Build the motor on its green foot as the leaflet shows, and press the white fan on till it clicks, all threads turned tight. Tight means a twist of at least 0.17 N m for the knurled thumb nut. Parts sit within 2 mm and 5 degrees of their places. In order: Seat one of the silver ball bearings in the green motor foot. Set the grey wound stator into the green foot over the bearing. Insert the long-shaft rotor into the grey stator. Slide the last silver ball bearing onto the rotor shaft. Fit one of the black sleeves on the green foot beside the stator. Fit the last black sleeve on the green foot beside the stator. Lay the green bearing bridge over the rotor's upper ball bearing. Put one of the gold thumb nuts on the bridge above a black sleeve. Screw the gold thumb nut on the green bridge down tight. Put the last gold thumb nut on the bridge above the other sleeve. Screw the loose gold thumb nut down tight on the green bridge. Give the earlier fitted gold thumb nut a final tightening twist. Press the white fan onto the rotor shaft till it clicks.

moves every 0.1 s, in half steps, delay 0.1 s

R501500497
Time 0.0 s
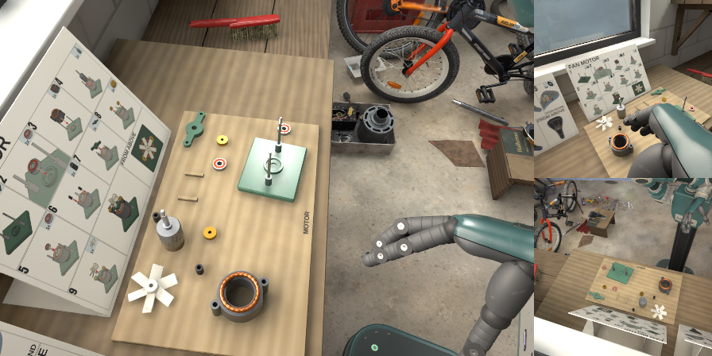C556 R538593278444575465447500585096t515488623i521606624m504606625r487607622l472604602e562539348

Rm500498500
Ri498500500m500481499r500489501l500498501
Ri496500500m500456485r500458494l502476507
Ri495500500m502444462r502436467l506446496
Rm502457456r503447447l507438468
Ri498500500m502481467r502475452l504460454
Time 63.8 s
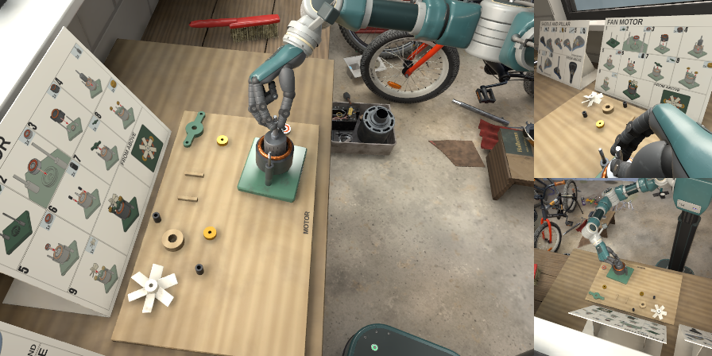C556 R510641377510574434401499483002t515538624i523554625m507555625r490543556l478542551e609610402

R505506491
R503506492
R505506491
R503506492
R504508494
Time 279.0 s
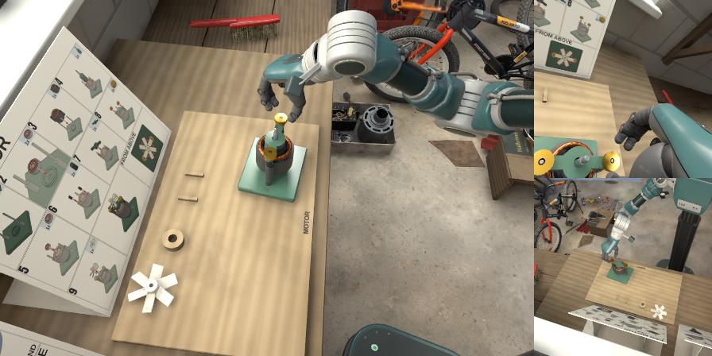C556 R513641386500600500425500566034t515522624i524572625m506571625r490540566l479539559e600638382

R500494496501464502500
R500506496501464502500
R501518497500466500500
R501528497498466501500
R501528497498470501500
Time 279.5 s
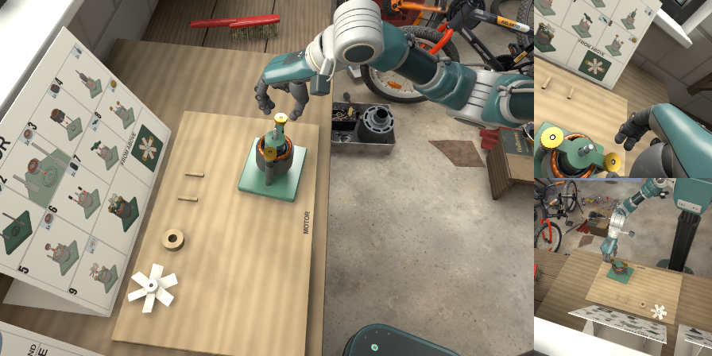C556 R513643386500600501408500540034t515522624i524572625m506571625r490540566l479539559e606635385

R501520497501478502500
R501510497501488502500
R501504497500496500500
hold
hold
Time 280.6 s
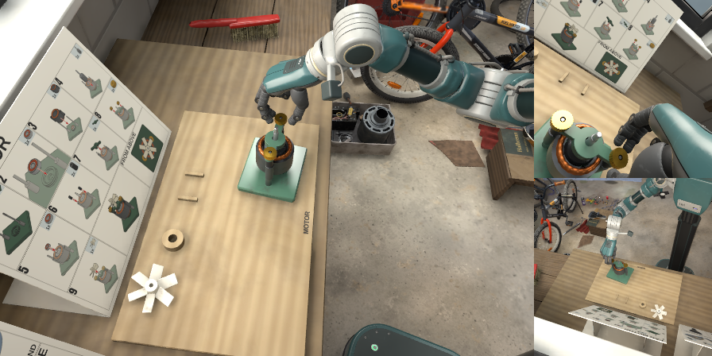C556 R513647386500600500404500527026t515526624i524568625m506567625r490540566l479539559e611635386

Rt500503500i500497500m500496500
R501498497500504500500t500504500i500496500m500501500
R501498497500508500500m500501500
R501498497500512500500t500499500i500499500
R501498497500516500500t501509497i499497499m500494498r500500499
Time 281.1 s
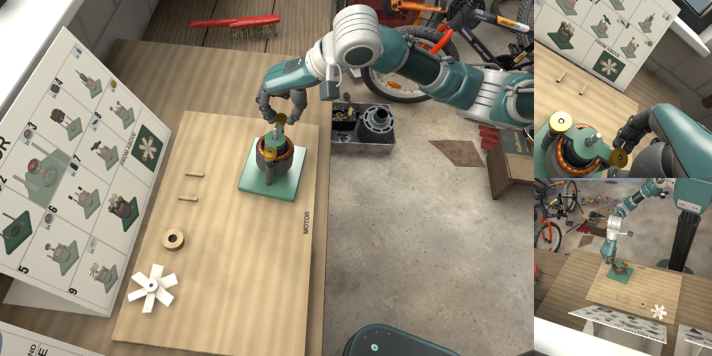C556 R513647387500600500405500530021t515529625i524564625m506566625r490540566l479539559e610635386

R501498497500520500500t502518494i499493497m500490496r500500497l500500498
R501498497500520500500t501513497i499495499m500493498l501500497
R501498497502518499500t501514496i499494498m500493498r500500497
R501498497502516499500t502516495i499493498m499492497r500500497l501501497
R501498497500512500500t503517494i499492497m499491496
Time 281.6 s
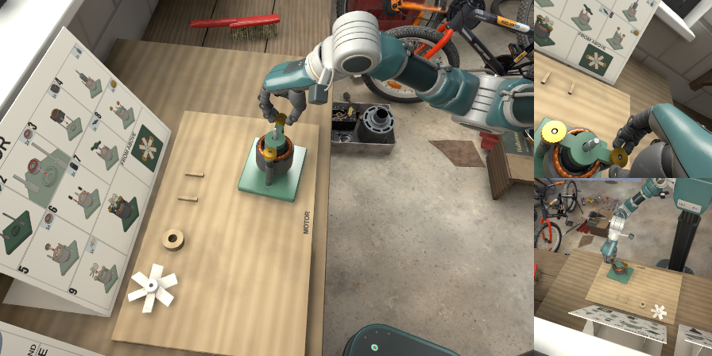C556 R513647386500600500411500545017t514531624i524563625m506564625r490540563l479539556e608637384

R501498497500510500500t503518494i499491497m499490496r500500497l500500498
R501498497500510500500t504519493m500490496r500500497l500500498
R501498497502510499500t504522492i498490497m500489496l500500498
R501498497500510500500t505525491i497488496m500487495r500501497l500501498
R501498497500510500500t506525490
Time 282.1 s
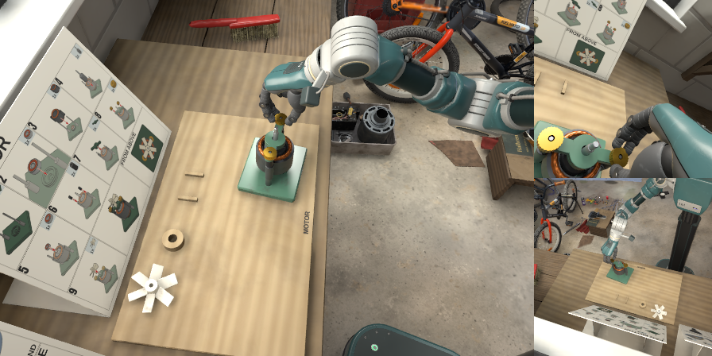C556 R513647386500600500415500553016t513532623i524562625m506564625r490540559l479540553e607638383

R501498497500510500500l500501499
R501498497502510499500t507526490r500501499l500501499
R502498499500510500500
R502498499500508500500
R502498499500506500500m499486494r499501499l500501499
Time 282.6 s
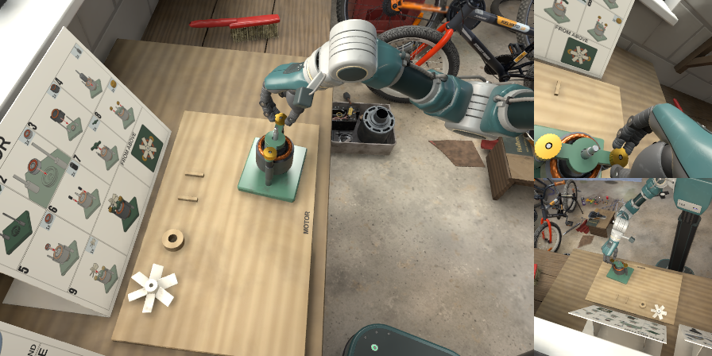C556 R513647386500600500420500560016t513532624i524562625m506564625r490542557l478541551e605639382

R501498497500506500500
hold
R502498499502504499500
R502498499502504499500t509526490i498488496r500501500
R502498499500504500500
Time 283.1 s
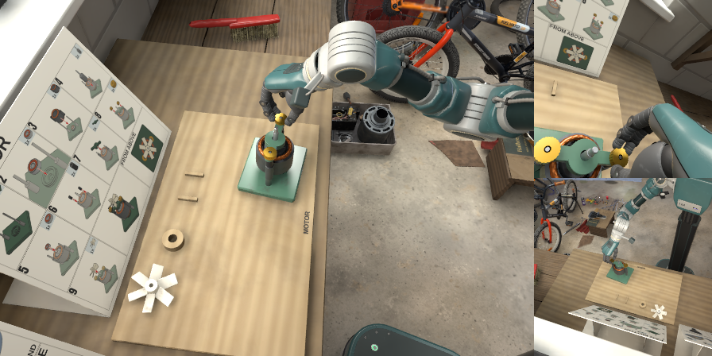C556 R513647386500600501422500563016t512532624i524562625m506563625r490542556l478542551e604639381

R502498499500504500500
R501498497500504500500
R501498497500504500500
R501498497500504500500t510526490
R501498497500506500500
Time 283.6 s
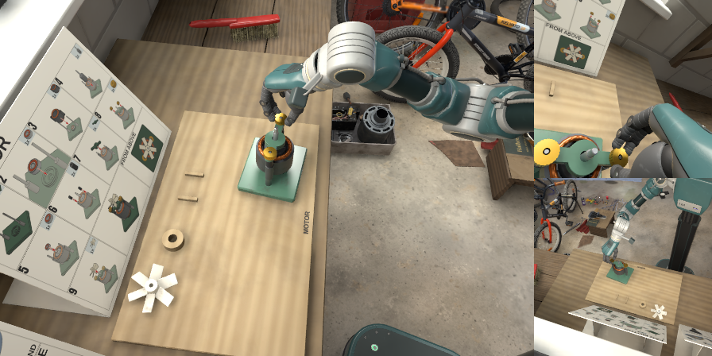C556 R513647386500600500424500565016t513532624i524562625m506563625r490543556l478542550e604639381

hold
R501498497500504500500
R502498499500504500500
R501498497500500500500t511526489
hold
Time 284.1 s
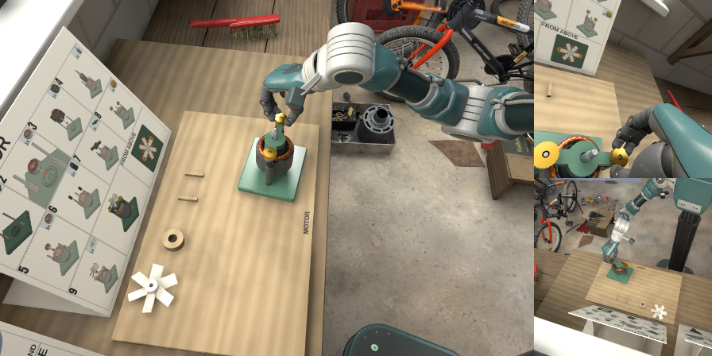C556 R513647386500600500425500567016t513532624i524562625m506563625r490543556l478542550e603640380

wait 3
Rt507518494i498492497m500491496
Rt502504499i499498499m500498499
Rt500499500i500501500m500501500
Rt500499500i500502500m500501500
Rt501499500i500502500m500502500
Rt501498500i500502500m500502500
Rt501493500i500507500m500506500r500499502l500499501
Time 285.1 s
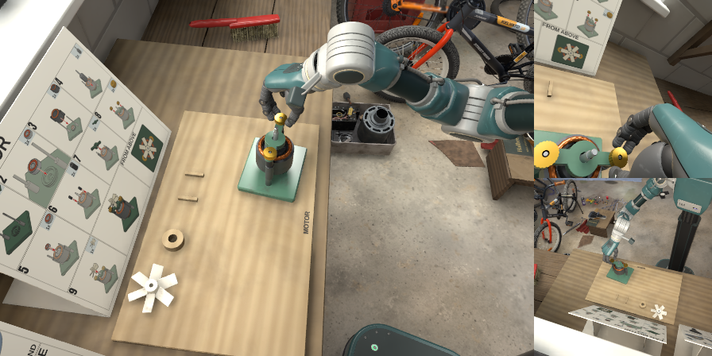C556 R513647386500600500425500566021t514529624i525565625m506566625r490543556l478542550e603640380

Rt501492500i500507500m500505500r500500504l501498505
Rt501495500i499505500r500499504l500499504
Rr500497504l501498506
Rr500498504
Rr500499504l501499504
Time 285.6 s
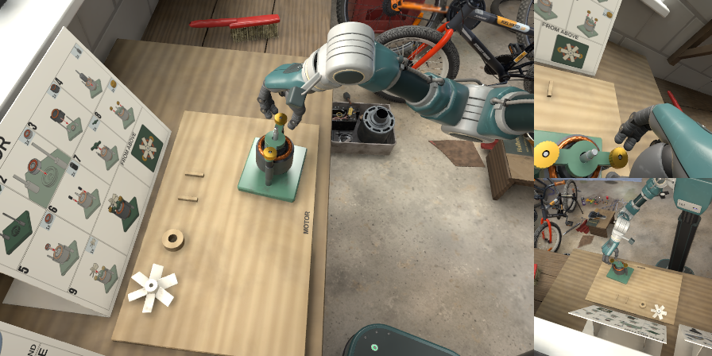C556 R513647386500600500425500566034t515522624i524571625m506571625r490541561l478540556e603640380

Rr500500504
Rr500500502
Rr500500502l500500501
R501496497
R501486497
R501472497
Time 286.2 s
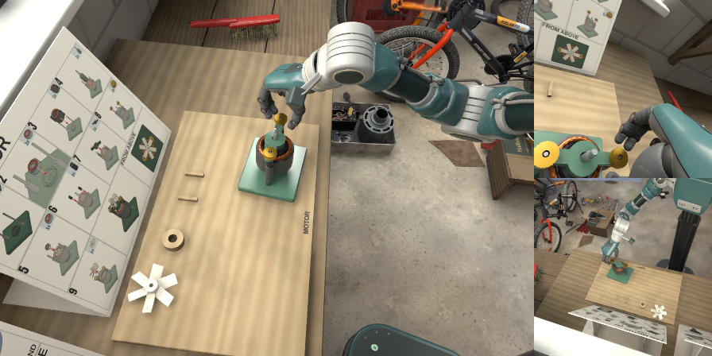C556 R513647386500600500425500566034t515522624i524571625m506571625r490540566l478539559e603640380

R501458497
R501452497
R501458497
R501470497
R501484497
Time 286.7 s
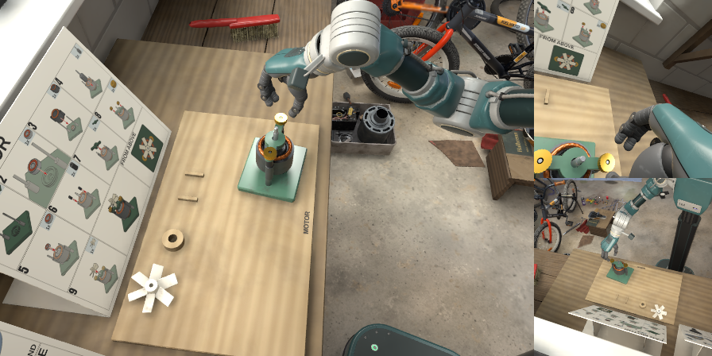C556 R513638386500600500425500566034t515522624i524571625m506571625r490540566l478539560e599637382

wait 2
Ri500500501
Rt500495501i499507502m500494497
Rt500483502i497519502m499480483
Rt500472501i496528500m499475466
Rt500471498i494527497m500480458
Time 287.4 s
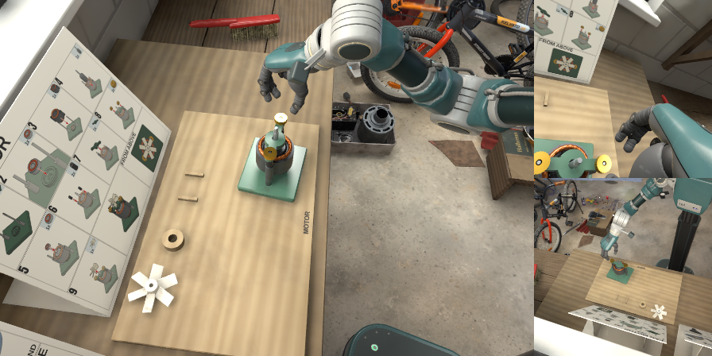C556 R513636386500600500425500566039t515517625i523579627m506563621r490540566l478539560e598636383

Ri494516496m501491470
Rm501497485
Rm501499494
Rm500500495
hold
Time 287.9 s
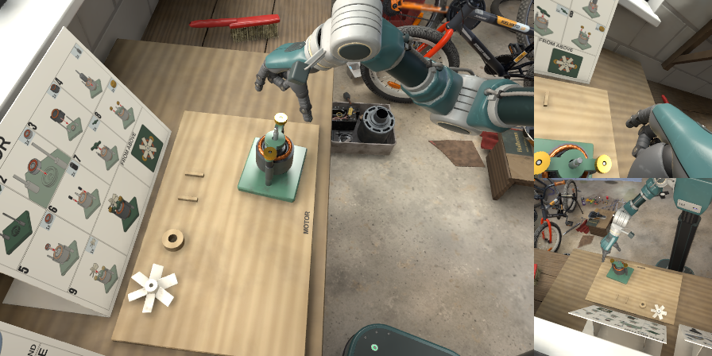C556 R513636386500600500425500566071t515489623i515605624m506543578r490540566l478539560e598636383

R501496497t500506501i500491502
R501482497t500512501i500485502
R499468494500498500500t500514501i500483502
R485470476500490500500t500512500i500487500
R468484455500480500500t500512500i500489500
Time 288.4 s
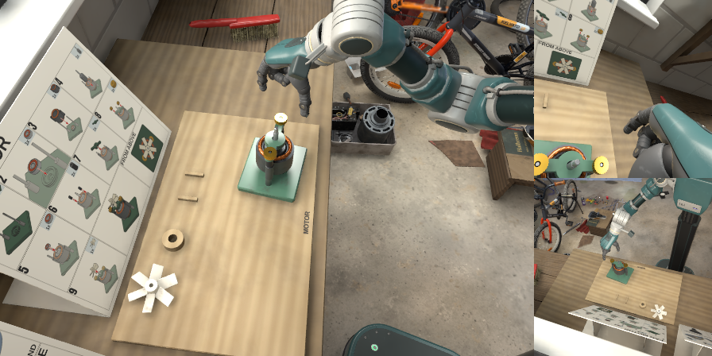C556 R513633386500600500425500566054t515499624i515592626m506543574r490540566l478539560e596635383

R452508434502472499500t500512500i500489500
R443528422501468502500t500513500i500488500
R438538416501464502500t500511500i500494500
R438540416500464500500t500509500i500495500
R438540416500464500500t500501499i500495499
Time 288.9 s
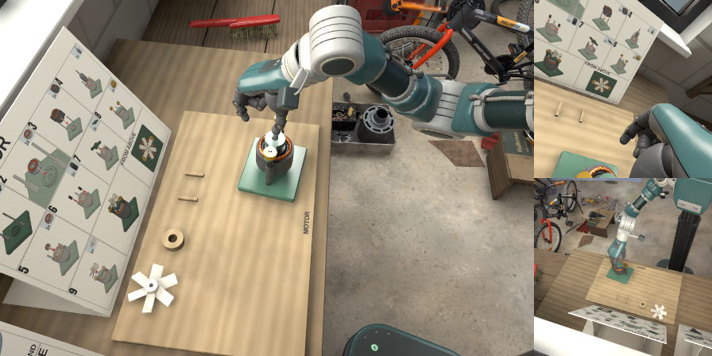C556 R501636370500600500411500546027t515517624i515575626m506543574r490540566l478539560e587636378

R438540416498464501500t501509498i501485497m500500498r500500498l501500498
R436538416499464503500t500501500i500499500m500501500r500499500l501500500
R436538416499464503500t501509499i501493499m500500499r500500499l501500499
R438540416499464503500t499498501i499506501m500500502r500500501l500500501
R438540416499464503500m500500501
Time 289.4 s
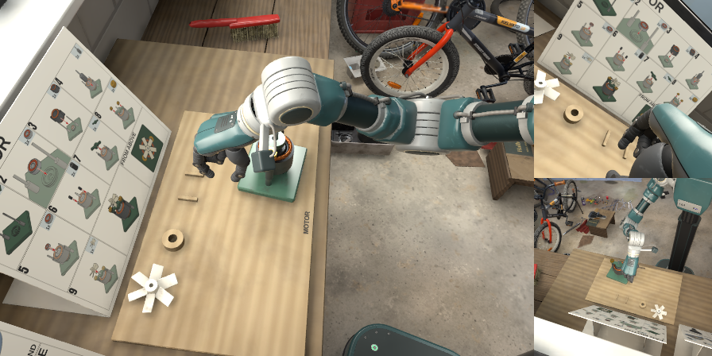C556 R484646349501600500401500515017t516524624i516568625m506544573r490540565l479539559e576638370

R438540416501464502500
R439540417501464502500
R438540416498464501500t500499500
R437540418498464501500
R440538421499466503500
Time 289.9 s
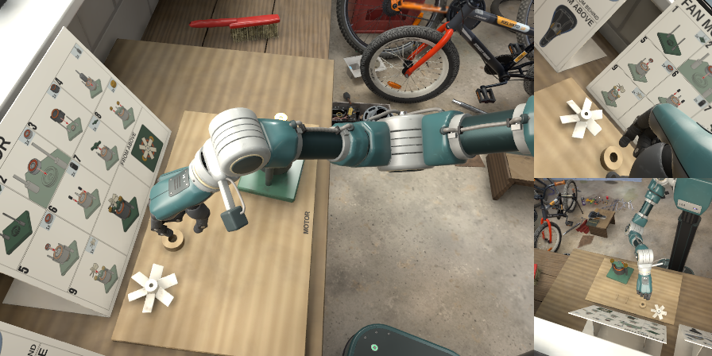C556 R468657328501600500401501483020t515522624i515571625m506544574r490540566l479539560e564637359

R446534430499468503500
R461526445501476502500
R474516465501484502500
R488506483
hold
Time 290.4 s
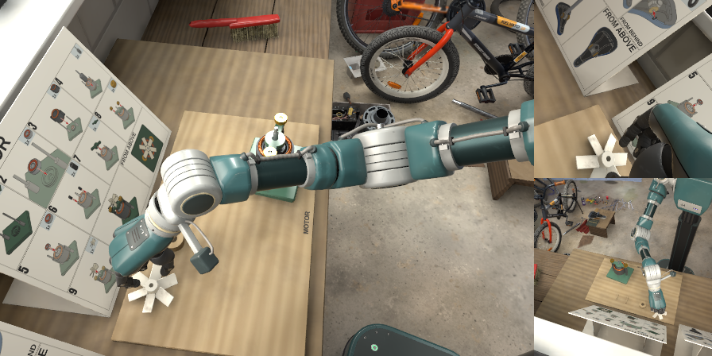C556 R456665312500600501409501460020t515522624i515571625m506544574r490540566l479539560e554632349

hold
hold
R501500497
R503506497
R504516498
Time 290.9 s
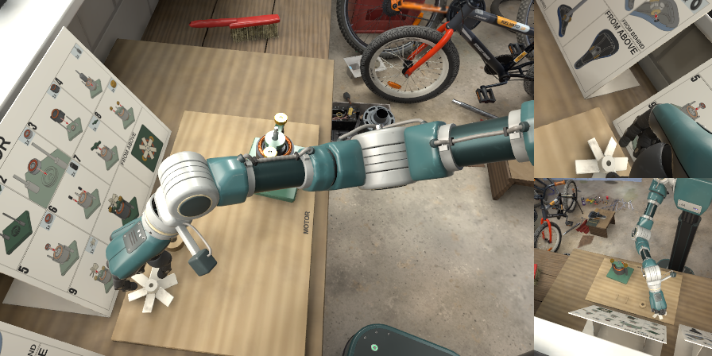C556 R455665312500600500409500459020t515522624i515571625m506544574r490540566l479539560e553632348

R504524500
R504528498
R502526499
R501520497
R501512497
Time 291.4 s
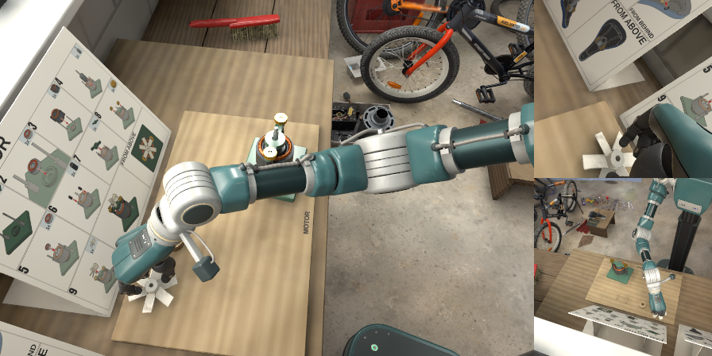C556 R456671312500600500409500459020t515522624i515571625m506544574r490540566l479539560e555634348

hold
hold
Rt500502500i500499500
Rt500505500i500497500
hold
Rt500504500i500497500
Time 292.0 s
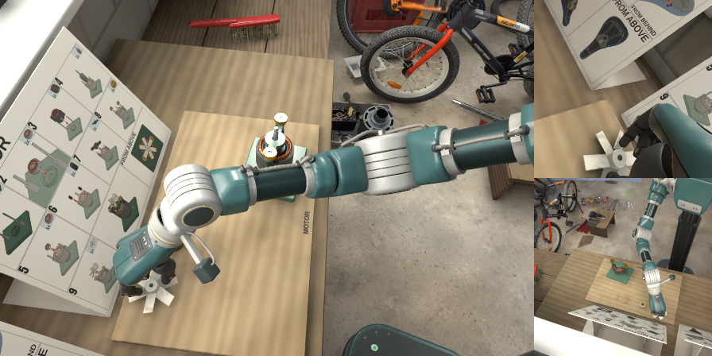C556 R456672312500600500409500459019t515523624i515570625m506544574r490540566l479539560e555634347

Rt500504500i500496500
Rt500504500
Rt500504500i500496500
Rt500504500i500496500
Rt500504500
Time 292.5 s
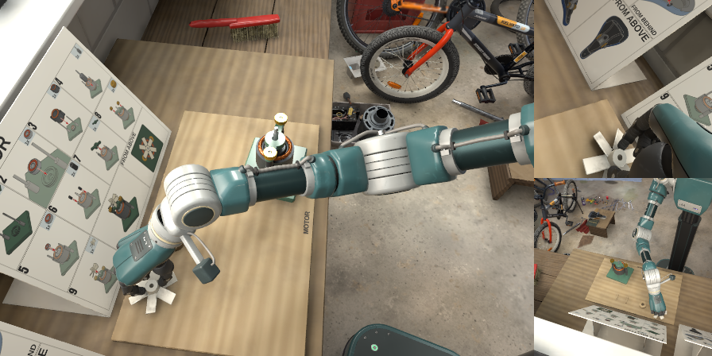C556 R456673312500600500409500459009t515530624i516565625m506543574r490540566l479539560e555634347

Rt500504500i500496500
Rt500503499i500497499
Rt500507498i501493498m500500498r500500498l500500498
Rt500510496i501489496m500500497r500500497l501500497
Ri501490497m500500497
Rt501511497i501489497m500500497r500500497l501501497
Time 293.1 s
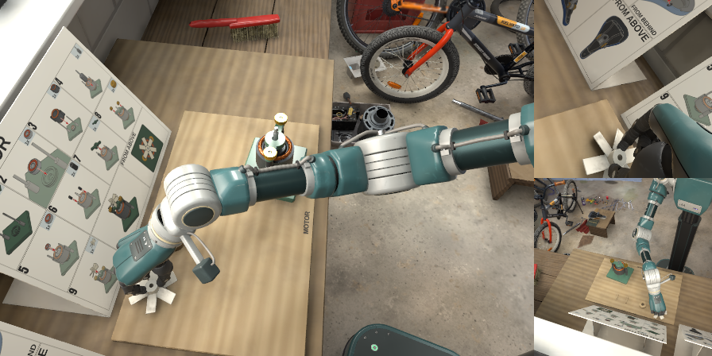C556 R456673312500600500409500459006t515532624i515563625m506544572r490540564l479539557e555634347

Rm500500497r500500497
Rm500500497l501500498
Rm500500497r500500497l500500498
hold
R501496497m500500497r500501497l500500498
R501482497
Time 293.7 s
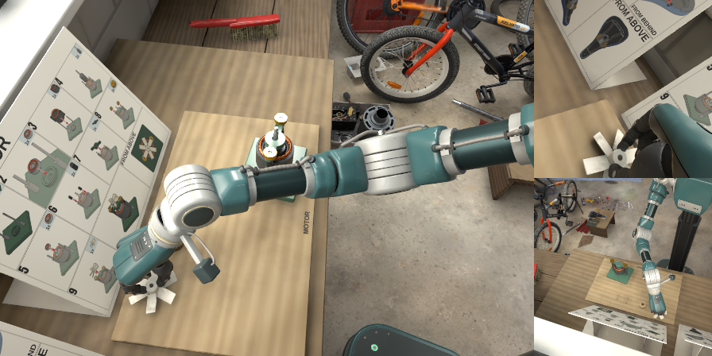C556 R456673312500600500409500459006t515532624i515563625m506544567r490540559l479540554e555634347

R503466501m500500497r500501498l500501498
R514446512
R526432526500502500500
R545434548500504500500m500501498r500501499l500501499
R558448564500504500500
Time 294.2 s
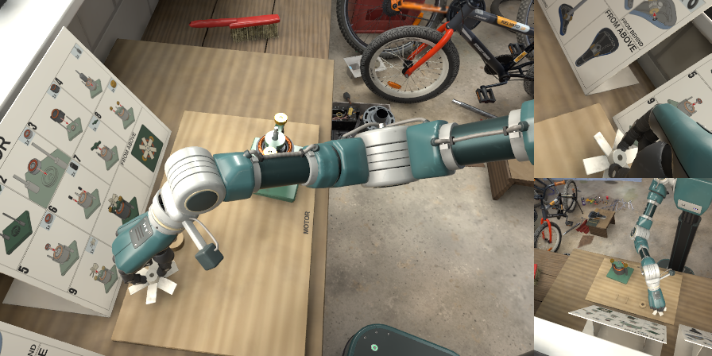C556 R458663315499600500409500459006t515532624i515563625m506544564r490541557l478541552e556633351

R566456574499506498500
R568456573499506498500r499502499
R566456574499506498500
R566458574499506498500
R566458574
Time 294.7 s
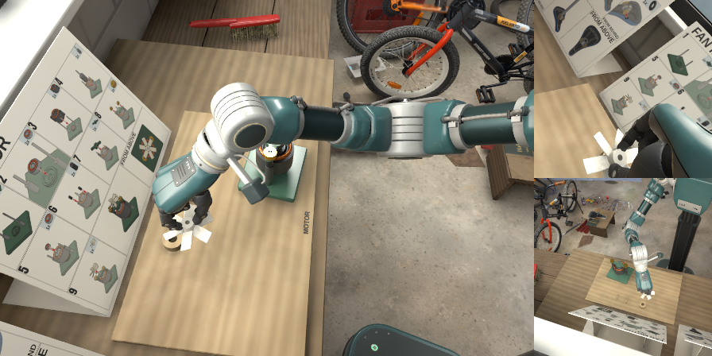C556 R474650333499600500407499464007t515532624i515563625m506545562r490543556l478541551e568635367

R568456573502504499500
R567456571502506499500
R566456572499506498500
R566456574499506498500
R566456574499506498500
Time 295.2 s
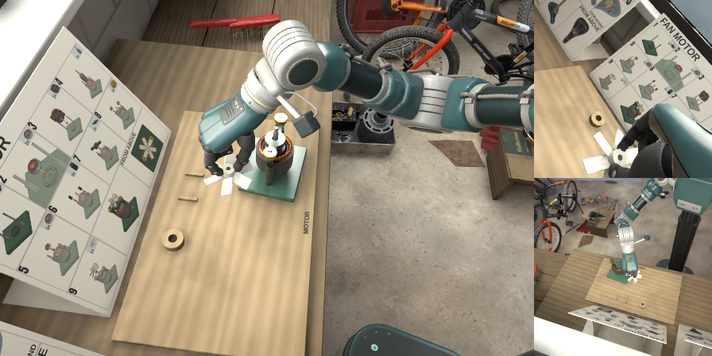C556 R491639353499600500405499469007t515532624i515563625m506545562r490543556l478542551e581632380

R566456574499506498500
R565460570501506497500
R557478563502506499500
R546500548500506500500
R526522526
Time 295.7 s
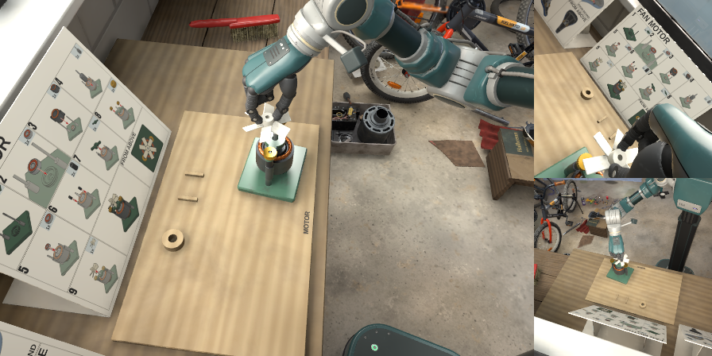C556 R507629372499600500403499474007t515532624i515563625m506545562r490543556l478542551e597626391

R509528507
R501520497502502499500
hold
R501500497
hold
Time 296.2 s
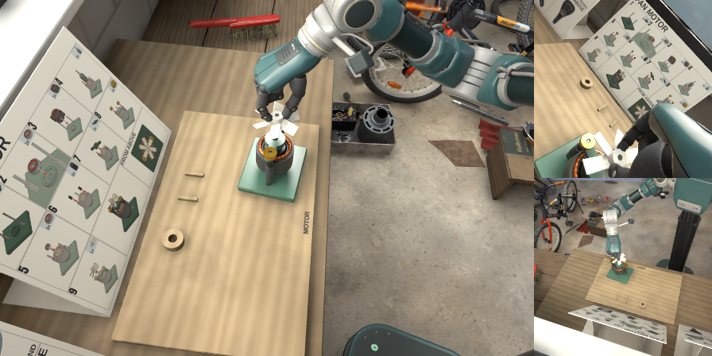C556 R510634376500600500403500477007t515532624i515563625m506545562r490543556l478542551e603627391

hold
R501502497500506500500
R501506497500512500500
R502510499500514500500
R500510500502514499500
R500510500502512499500
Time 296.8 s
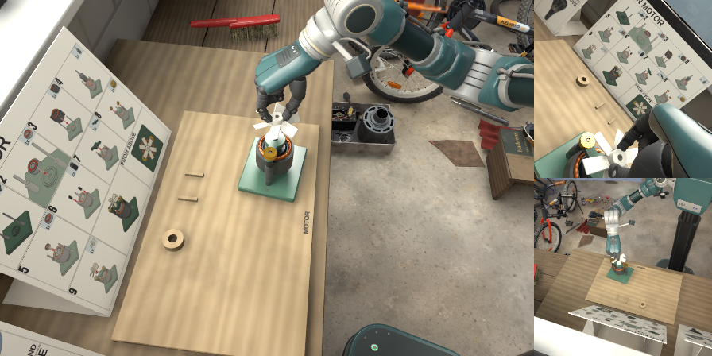C556 R510635376500600500401500483007t515532624i515563625m506545562r490543556l478542551e604628391

R501510497
R501508497
R501506497
R501506497
R501506497
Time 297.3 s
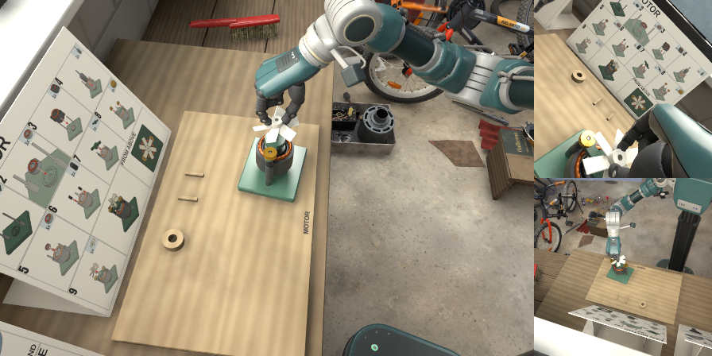C556 R510638376500600501401500488007t515532624i515563625m506545562r490543556l478542551e604629390

R501508497
R501510497
R501510497
R501510497
hold
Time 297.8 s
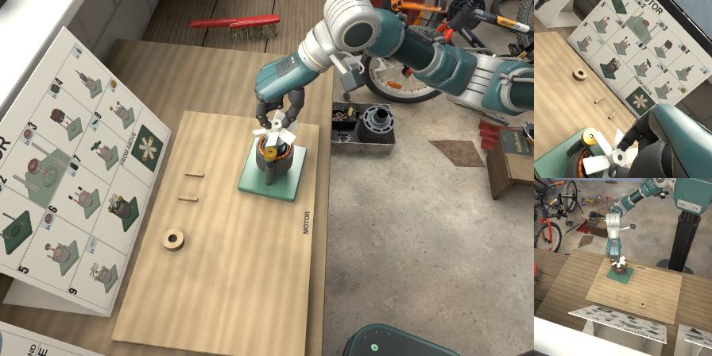C556 R510640376500600501401500488007t515532624i515563625m506545562r490543556l478542551e605630390

R501498497
hold
hold
hold
hold
hold
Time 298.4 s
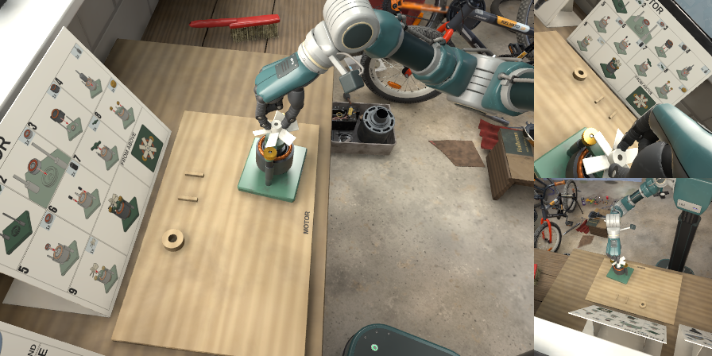C556 R510640376500600501401500488007t515532624i515563625m506545562r490543556l478542551e605630390

Rt501512497i502489497
R501502497t501518494i503483494m500500501
R501508497t501519493i503482493
R503512497t501519493i503480493
R501516497
R501520497499500498500
R501524497
R501528497
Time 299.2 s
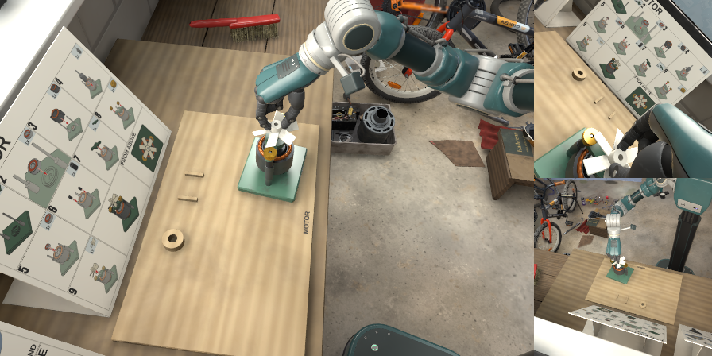C556 R510641376499600501401499488006t515533624i515563625m506545563r490543556l478542551e606630389

R501532497
R501534497
R497500499499500498500
R499500498
R497502499
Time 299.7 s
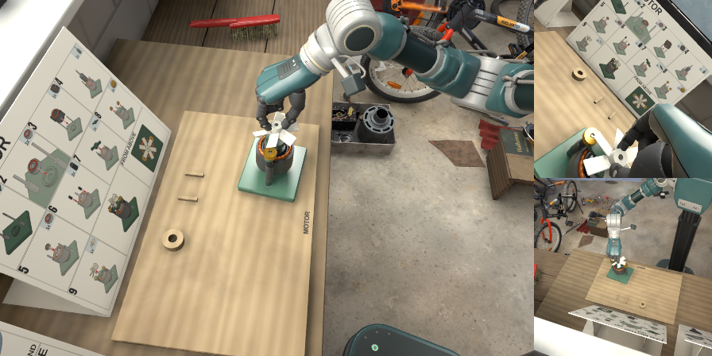C556 R511641376499600501401499489006t514533624i515563625m506545563r490543556l478542551e606630389

R503502497
hold
hold
R503498497501500497500
R503494497
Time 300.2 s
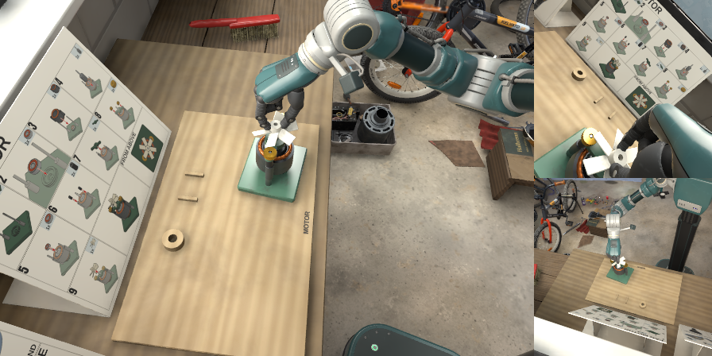C556 R510641376499600501401499489006t514533624i515563625m506545563r490543556l478542551e606630390

hold
R503492497
hold
hold
hold
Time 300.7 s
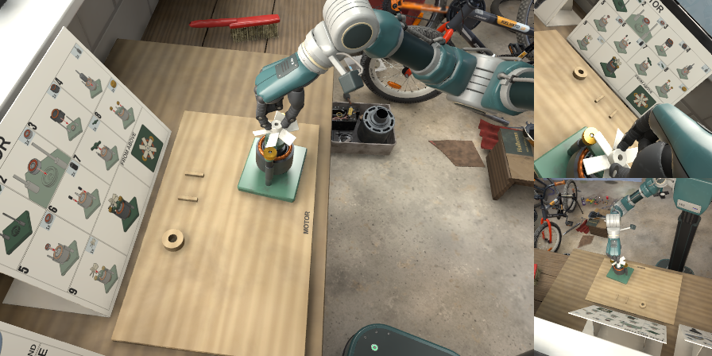C556 R510640376501600501401501489006t515533624i515563625m506545563r490543556l478542551e605630390

R501498497
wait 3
Rt501512497i502488497
Rt500502500i500498500
Rt500499500i500501500
Rt500499500i500501500
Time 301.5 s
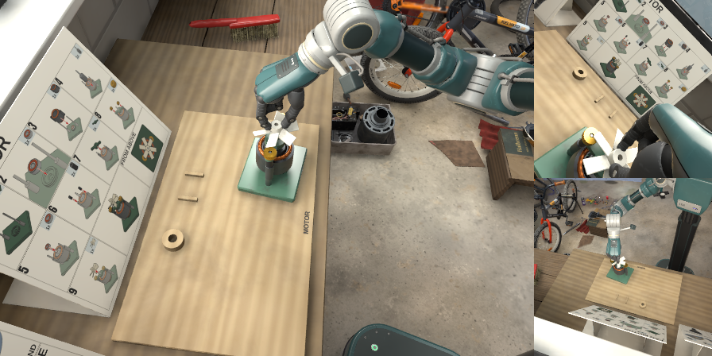C556 R510640376500600501401500489007t515532624i515563626m506545563r490543556l478542551e606630390

Rt500498499i500502499
Rt500498500i500502500
Rt500492500i500508500m500499503r500498502l500499502
Rt500492500i500506500m500499505r500499504l500499503
Rm500500506r500498507l501497504
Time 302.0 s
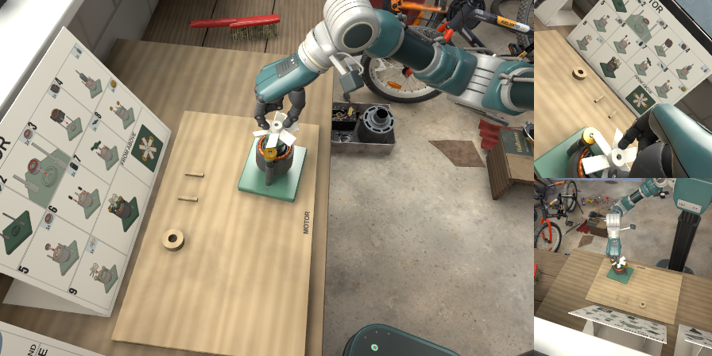C556 R510640376501600501401501489015t514527624i515569626m506544565r490542557l478541552e605630390

Rm500500506l501499505
Rm500500506r500500504
Rm500499504r500500502l501500503
Rt501499501m500500502r500500502l500500502
Rm500500501
Rl500500502
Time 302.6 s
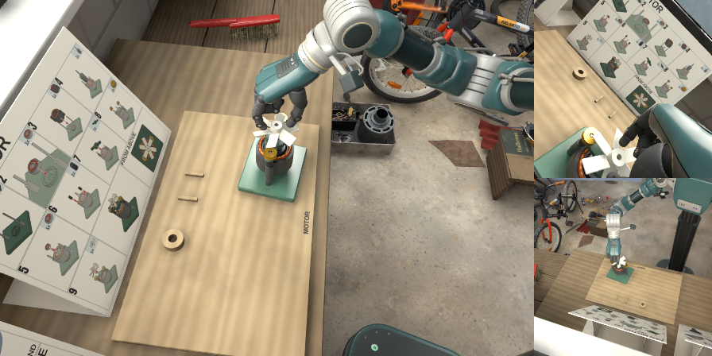C556 R510640376501600501401501489021t515522624i515572625m506543573r490541564l478539558e605630390

R503492497r500499501
R501476497
R504456498r500499501
R511440500496504502500
R523438503492512501500
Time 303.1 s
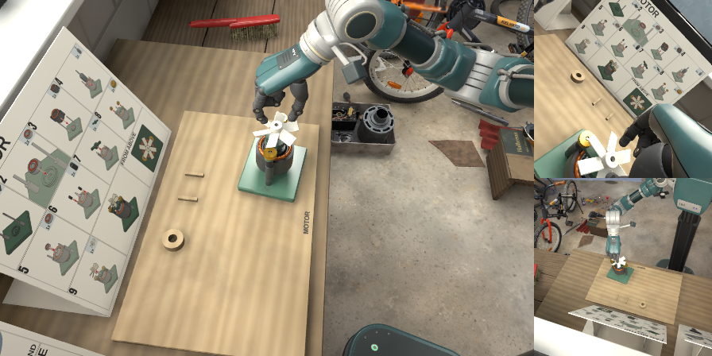C556 R511635376501600501401501489021t515521625i515572625m506543574r490540566l478539560e604628391

R536452508486522504500
R545470513482528503500
R552482515478532505500
R554484514478532505500
R556484513477532503500e556512489
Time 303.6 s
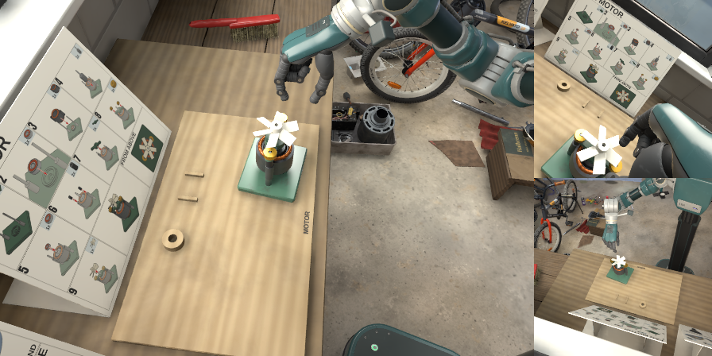C556 R521625379495599486401497511021t515521625i515572625m506543574r490540566l478539560e611626393

R554482514479534502500e550514485
R554484514479534502500
R554484514480532504500
R554484514480532504500
R551484513480530504500
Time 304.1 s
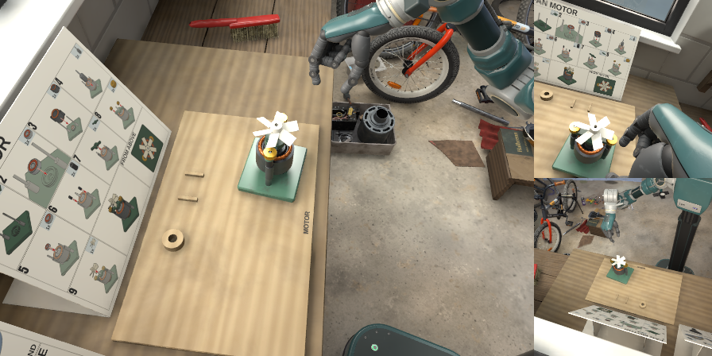C556 R534621383485594471408498540021t515521625i515572625m506543574r490540566l478539560e625630389

R541488509484522503500
R526492504489514500500
R511496500
R504498498500502500500
hold
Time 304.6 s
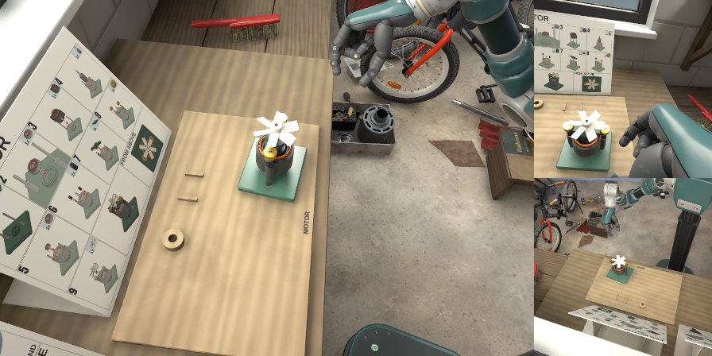C556 R541618385478590463415501553021t515521625i515572625m506543574r490540566l478539560e631634385

hold
hold
hold
hold
hold
